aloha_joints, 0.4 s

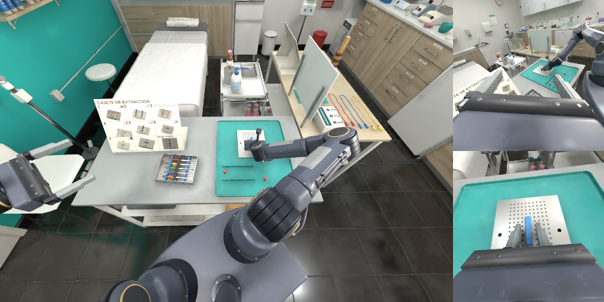R joints 81 66 47 114 9 -52 112, 461 -481 31, 67 -41 -62, -52 -85 0, 30. L joints 10 8 -15 110 63 85 40, 413 174 436, 25 -96 -16, -94 -20 -27, 110. Torso joints 583. Base. Head -32 55. Camera 33 -39 786, 49 -30 -82, -52 -85 0
[0.173, 0.137, -0.258, 1.912, 1.100, 1.480, 0.705, 1.00, 1.407, 1.152, 0.825, 1.995, 0.153, -0.912, 1.951, 0.27, 0.583, 0.000, 0.000, 0.000, -0.551, 0.963]

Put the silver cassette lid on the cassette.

[0.173, 0.137, -0.258, 1.912, 1.100, 1.480, 0.705, 1.00, 1.407, 1.152, 0.825, 1.995, 0.153, -0.912, 1.951, 0.00, 0.583, 0.000, 0.000, 0.000, -0.551, 0.963]
